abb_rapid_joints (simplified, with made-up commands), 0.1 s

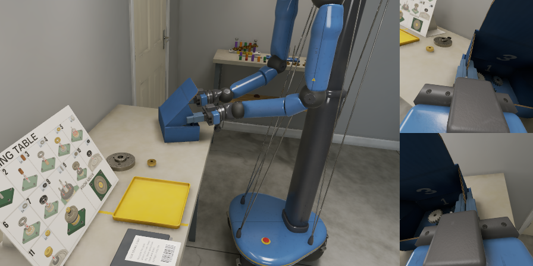R joints -24 -8 80 -122 -20 129, 552 -80 104, 99 12 -12, 11 -99 -4, 6. L joints -33 -10 82 -98 -45 111, 518 121 102, 97 21 -13, 22 -97 5, 6. Torso joints 816. Base. Camera 589 1351 666, -9 -89 -45, -100 7 6
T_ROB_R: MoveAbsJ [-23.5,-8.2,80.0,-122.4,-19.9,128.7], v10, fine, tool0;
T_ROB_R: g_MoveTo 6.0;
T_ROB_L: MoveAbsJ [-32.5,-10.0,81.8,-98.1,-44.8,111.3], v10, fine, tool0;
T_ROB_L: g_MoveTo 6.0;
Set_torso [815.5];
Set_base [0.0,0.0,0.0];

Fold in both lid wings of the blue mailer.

T_ROB_R: MoveAbsJ [-23.6,-8.0,79.4,-122.8,-20.1,129.2], v30, fine, tool0;
T_ROB_R: g_MoveTo 20.0;
T_ROB_L: MoveAbsJ [-32.7,-9.8,81.4,-98.4,-45.1,111.6], v20, fine, tool0;
T_ROB_L: g_MoveTo 0.5;
Set_base [0.0,-0.2,0.0];
